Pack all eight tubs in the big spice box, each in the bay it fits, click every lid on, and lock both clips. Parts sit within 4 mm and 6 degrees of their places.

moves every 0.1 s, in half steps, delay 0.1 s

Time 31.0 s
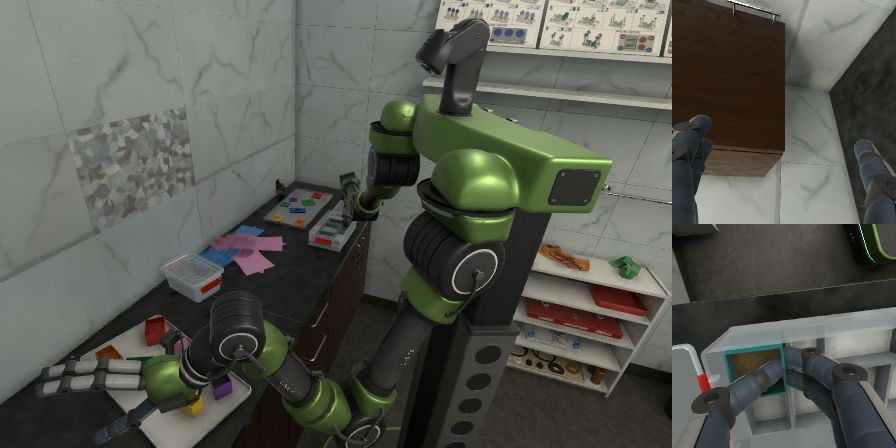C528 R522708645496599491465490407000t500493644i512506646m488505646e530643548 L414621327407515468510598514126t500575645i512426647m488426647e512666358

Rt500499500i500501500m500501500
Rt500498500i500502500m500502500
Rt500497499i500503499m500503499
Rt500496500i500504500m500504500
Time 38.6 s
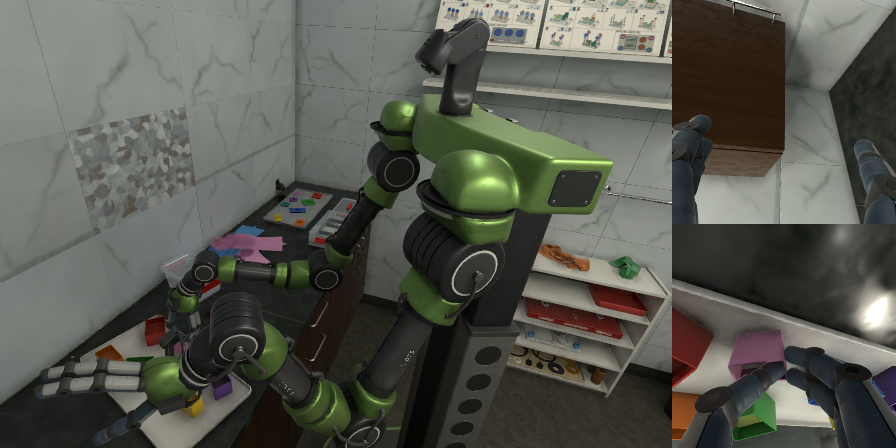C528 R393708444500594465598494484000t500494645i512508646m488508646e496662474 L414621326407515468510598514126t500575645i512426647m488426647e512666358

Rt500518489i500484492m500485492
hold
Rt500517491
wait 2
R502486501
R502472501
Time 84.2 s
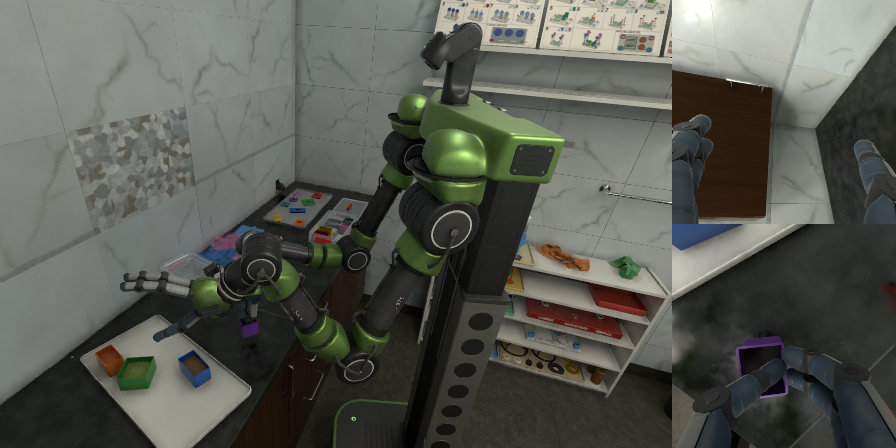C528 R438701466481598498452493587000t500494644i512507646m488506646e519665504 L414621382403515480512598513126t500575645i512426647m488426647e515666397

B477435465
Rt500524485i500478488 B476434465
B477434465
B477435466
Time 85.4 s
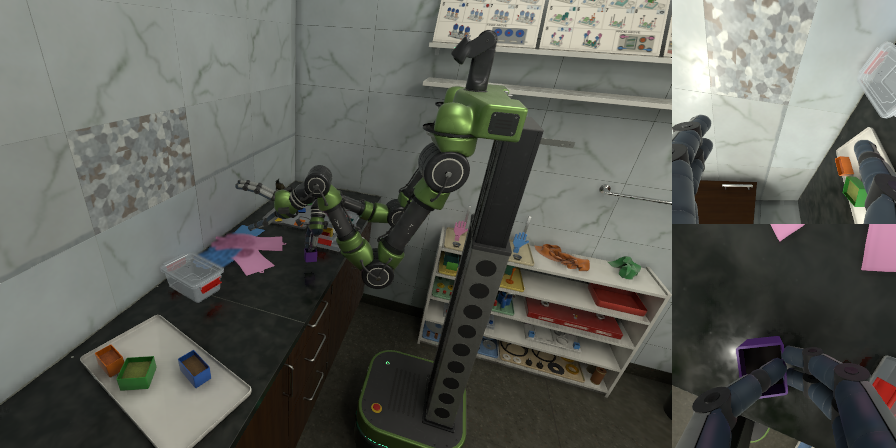C528 R481701568481598502476493597000t500494644i512507646m488506646e570665585 L436621494401514506515598509126t500575645i512426647m488426647e537666483

B497490494
hold
hold
hold
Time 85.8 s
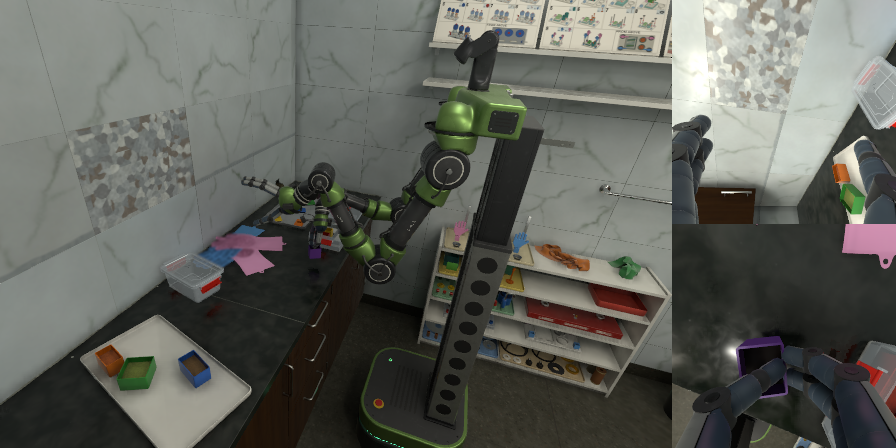C528 R484701573481598503478493597000t500494644i512507646m488506646e575665590 L437621499401515507515598509126t500575645i512426647m488426647e540666489

hold
hold
hold
hold
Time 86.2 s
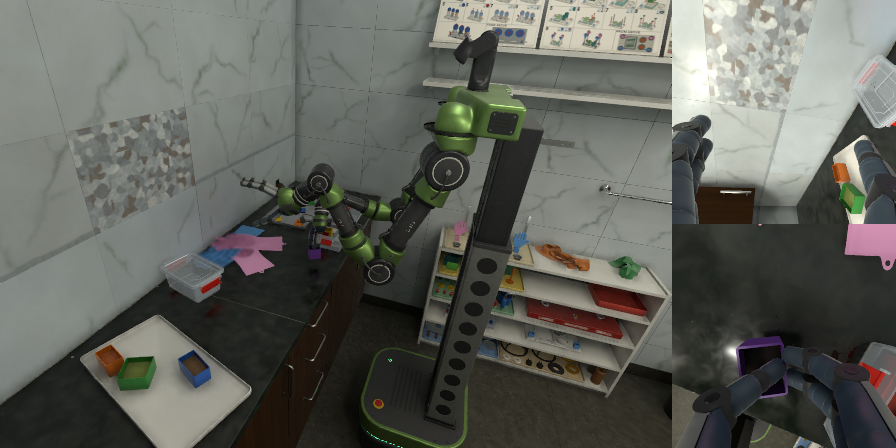C528 R484701573481598503478493597000t500494644i512507646m488506646e575665590 L437621499401515508515598509126t500575645i512426647m488426647e540666489

hold
hold
R503486499
R505472503500502500500
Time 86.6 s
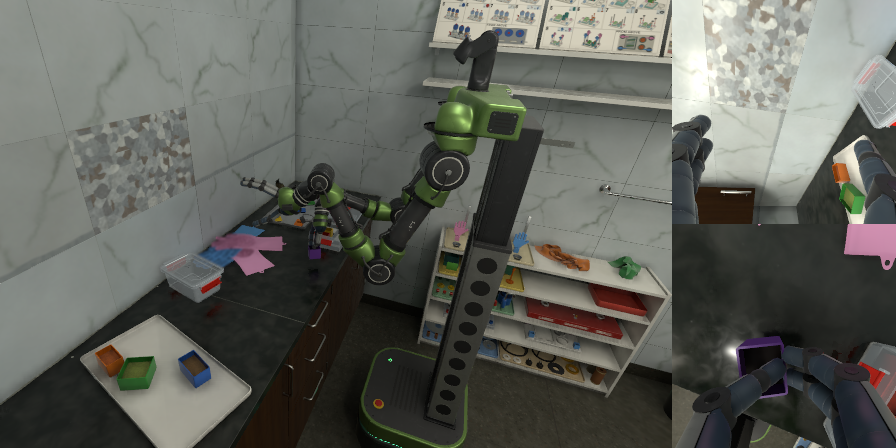C528 R484701573481598503478493597000t500494644i512507646m488506646e575665590 L437621499401515508515598509126t500575645i512426647m488426647e540666489

R514448517500508500500
R526432532500516500500
R548432563500530500500
R569444590500544500500
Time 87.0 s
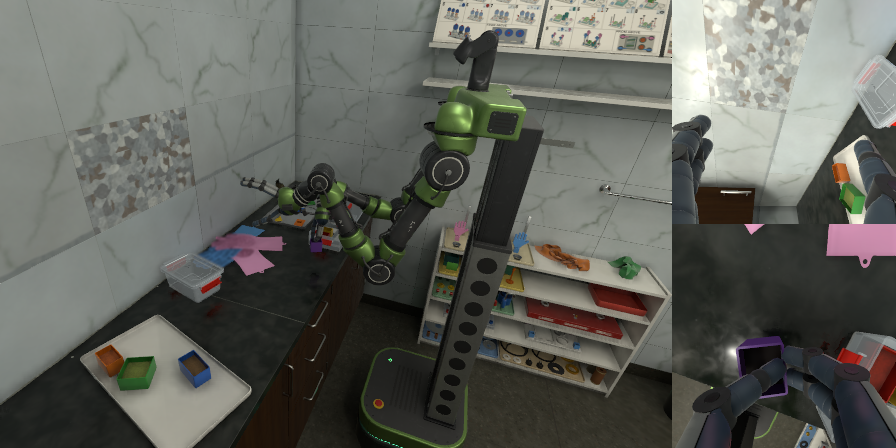C528 R486692576481598504484493598000t500494644i512507646m488506646e575665591 L437621499401515508515598509126t500575645i512426647m488426647e540666489

R585466612501554498500
R592484620501558498500
R585500612501556498500
R571510596501548498500
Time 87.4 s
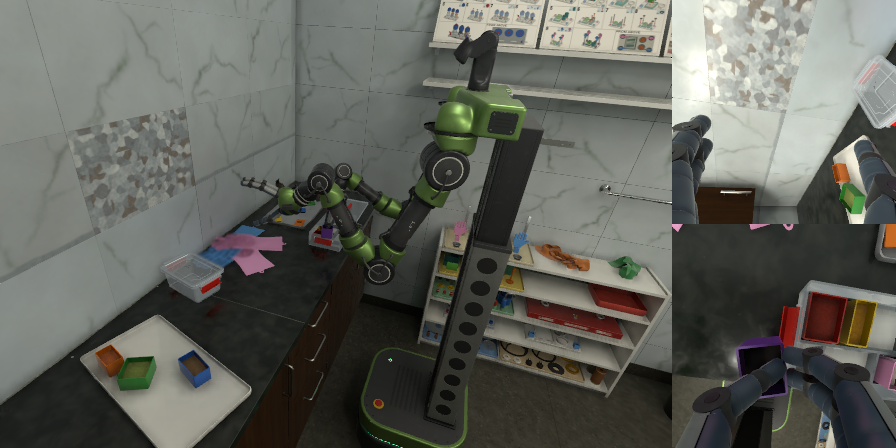C528 R500686595484598509515493599000t500494644i512507646m488506646e586669594 L437621499401514508515598509126t500575645i512426647m488426647e540666489

R551518566501534498500
R532520542501522498500t500523486i500477487m500477487
R516514520
hold
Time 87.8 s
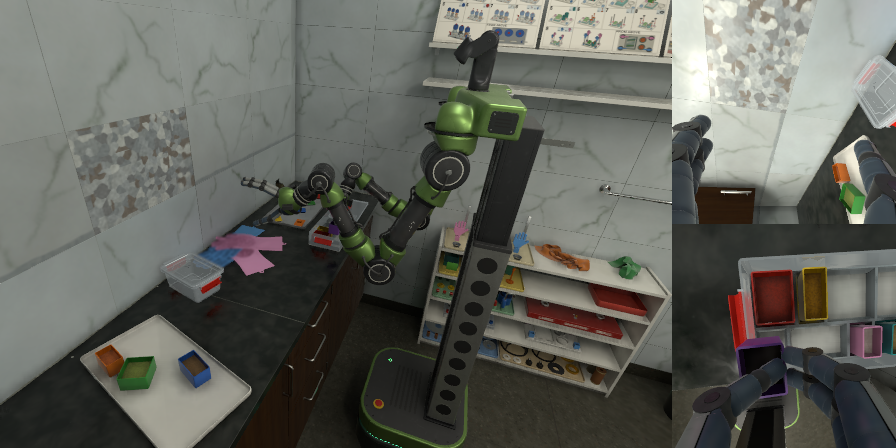C528 R508689606487598512534493594000t500494644i512506646m488506646e596671595 L437621499401515508515598509126t500575645i512426647m488426647e540666489

hold
R503500499
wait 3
R502512501502500501500
R500528500504500500500
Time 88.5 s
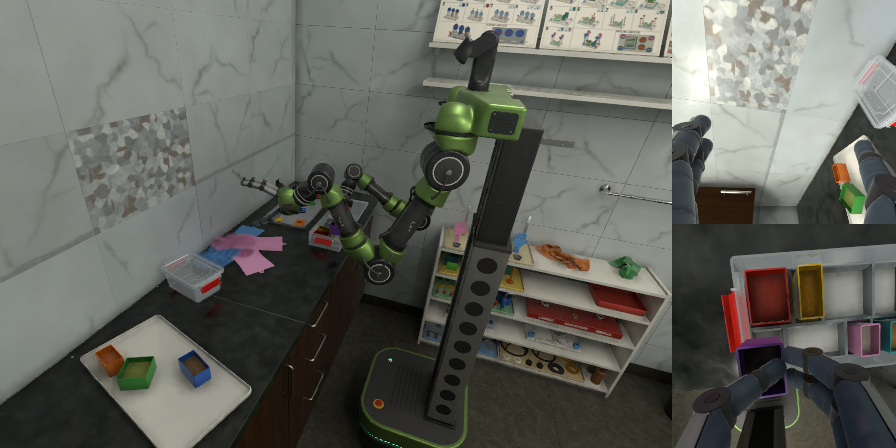C528 R508690607487598513535492593000t500494644i512506646m488506646e597671595 L437621499401515508515598509126t500575645i512426647m488426647e540666489

R502554501
R503572499503500499500
R502574501
R503564499
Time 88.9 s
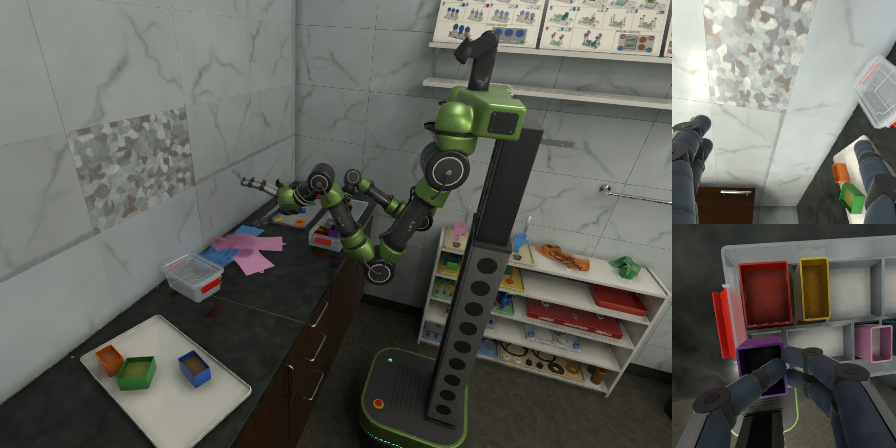C528 R508698607487598515535490593000t500494644i512506646m488506646e599672594 L437621499401515508515598509126t500575645i512426647m488426647e540666489

R503546499
R503532499t500518490i500482491m500482491
R502518501t500506497i500494497m500494497
Rt500499500i500501500m500501500
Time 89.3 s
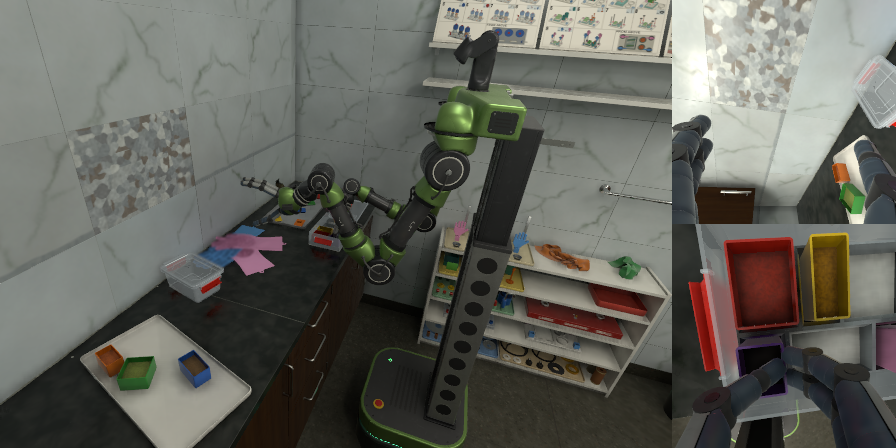C528 R508707607488598515535490593000t500493644i512506646m488506646e602672593 L437621499401515508515598509126t500575645i512426647m488426647e540666489

Rt500498500i500502500m500502500
Rt500497500i500503500m500503500
Rt500496500i500504500m500504500
Rt500494501i500505500m500506500
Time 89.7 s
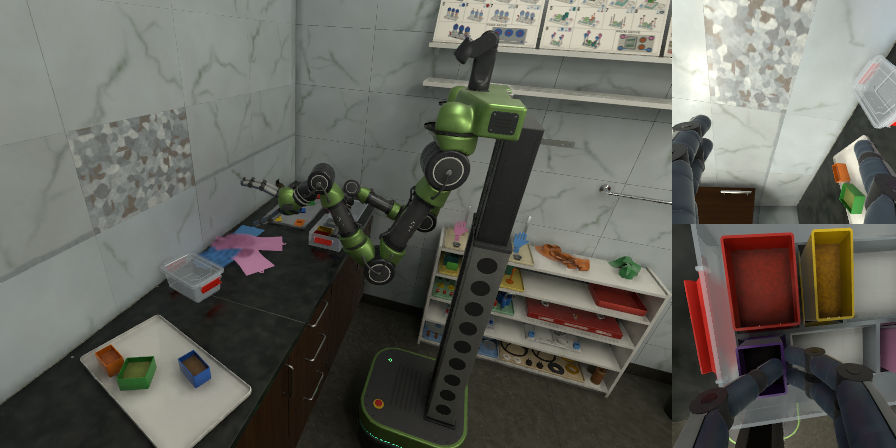C528 R508708607487598515535490593000t500491644i512509646m488508647e603672593 L437621499401515508515598509126t500575645i512426647m488426647e540666489

Rt500493501
Rt500492502
Rt500492502i500502501
Rt500492502
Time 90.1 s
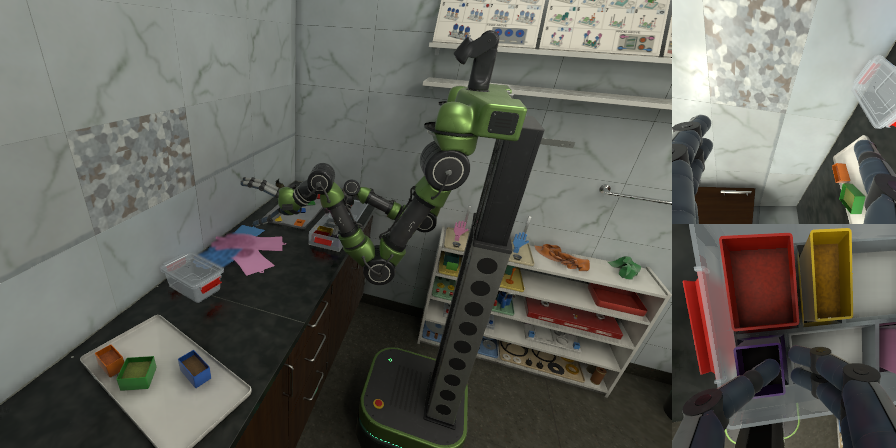C528 R508708607487598515535490593010t500487644i512513646m488514647e603672593 L437621499401515508515598509126t500575645i512426647m488426647e540666489

hold
Rt500493502
hold
Rt500494502
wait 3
R502494496t500494503
R502482496
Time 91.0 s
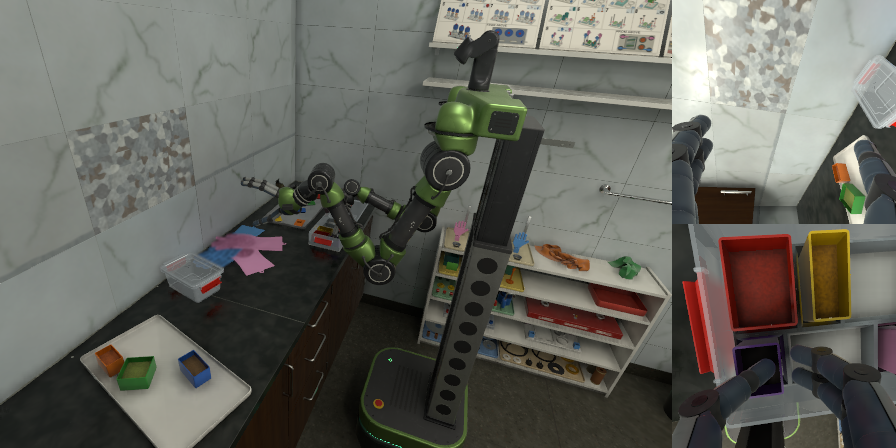C528 R508708608487598515535491593014t500483645i512515647m488514647e603672593 L437621499401515508515598509126t500575645i512426647m488426647e540666489

R501462498t500495502
R501442498t500498501
R501430498t500505499
R501430498t500506498
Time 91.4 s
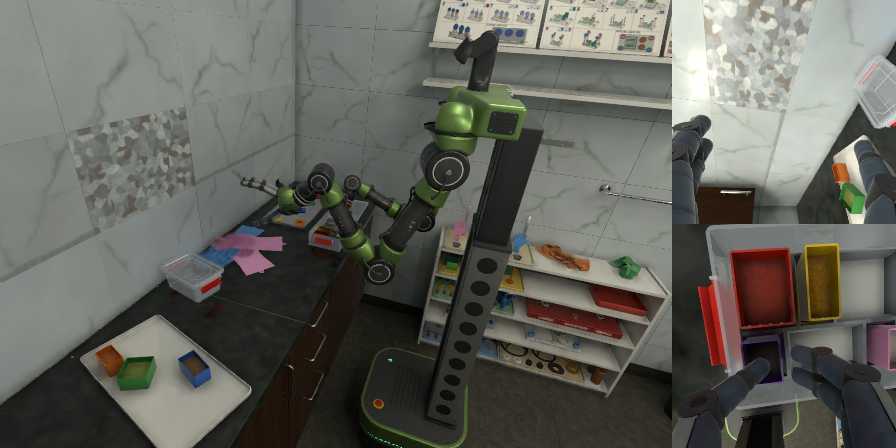C528 R508701607487598515535490593020t500478648i512515647m488514647e601672594 L437621499401515508515598509126t500575645i512426647m488426647e540666489

R502450501t500506498
R502474501
R502490501
hold
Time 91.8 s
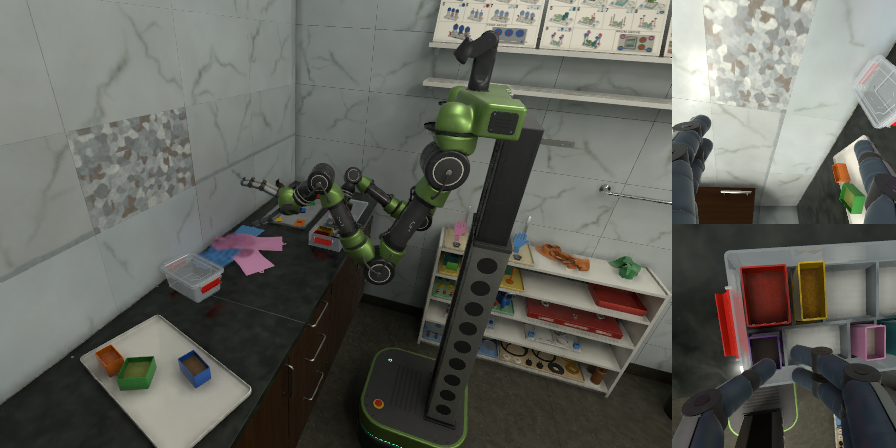C528 R508694607487598515535490593013t500484646i512515647m488514647e598671594 L437621499401515508515598509126t500575645i512426647m488426647e540666489

hold
hold
hold
B501504500
B502511500
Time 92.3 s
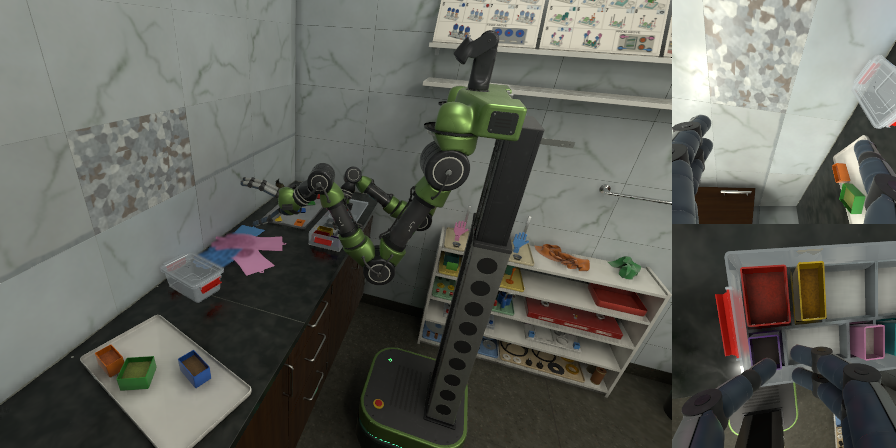C528 R508693607487598515535490593013t500484646i512515647m488514647e598671594 L437621499401515508515598509126t500575645i512426647m488426647e540666489

B504518500
B505526500
B507533501
B508540501
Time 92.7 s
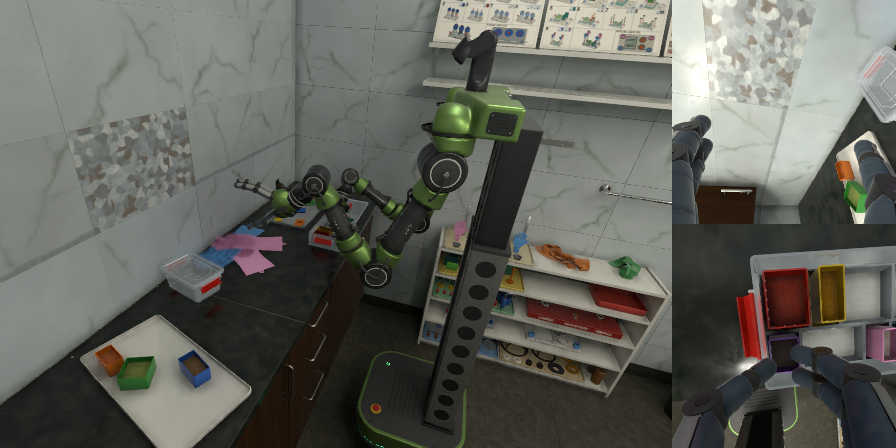C528 R504693600487598515535491593013t500484646i512515647m488514647e594671588 L433621492401514507515598509126t500575645i512426647m488426647e536666483

B510546500
B511552500
B511556501
B512560501
